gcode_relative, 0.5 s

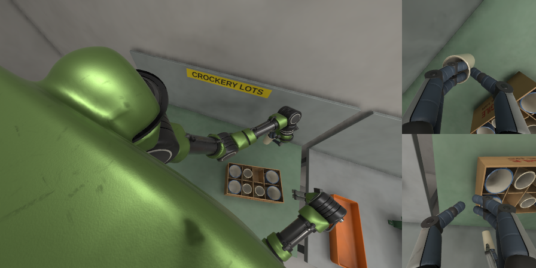R 474 -257 181, 18 21 -96, -68 74 3, 13, tips 0 -16 146, 12 14 147, -12 15 147. L 654 0 181, 23 14 -96, -38 -90 -22, 2, tips 0 9 144, 12 -10 146, -12 -11 146. Base. Camera 80 47 920, 33 34 -88, 72 -70 0

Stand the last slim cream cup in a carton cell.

T1 G91 G1 X7.2 Y-12.8 Z0.6 A2.4 B1.0 C-2.4 S13.2
T2 G91 G1 X-124.5 Y-54.1 Z8.4 A1.2 B-0.6 C3.3 S0.0
